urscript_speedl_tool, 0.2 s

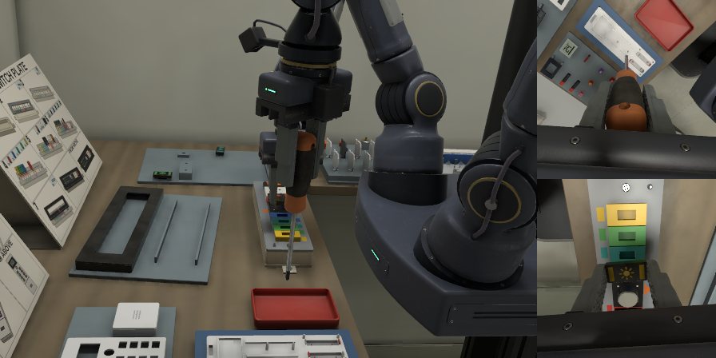R 66 430 953, 0 100 0, -99 0 -17, 42. L 54 249 626, 0 100 0, 73 -1 69, 33. Base. Camera 529, 3 38 92, 100 -7 0

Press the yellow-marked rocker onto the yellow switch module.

speedl(in_tool([0.162, 0.017, 0.022, 0.01, 0.00, 0.25]), a=5) # right
rq_move(180) # right
speedl(in_tool([-0.002, -0.001, 0.000, 0.00, 0.00, 0.00]), a=5) # left
rq_move(255) # left
set_base([0.000, 0.000, 0.00])
